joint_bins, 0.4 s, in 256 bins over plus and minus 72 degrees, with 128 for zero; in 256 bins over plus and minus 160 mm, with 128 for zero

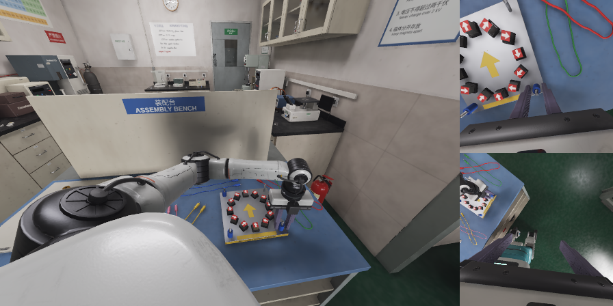R joints 150 32 -101 85 -39 115 -120, 335 -164 525, 0 0 -100, 0 -100 0, 128. L joints 58 42 -64 93 -114 94 97, 485 236 39, 0 1 -100, 79 -62 0, 29. Torso joints 404. Base. Head 54 32. Camera 123 72 575, 50 68 -53, 81 -59 0

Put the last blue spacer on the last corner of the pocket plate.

128 128 128 128 128 128 128 255 130 128 129 129 130 131 129 59 128 128 128 128 128 128
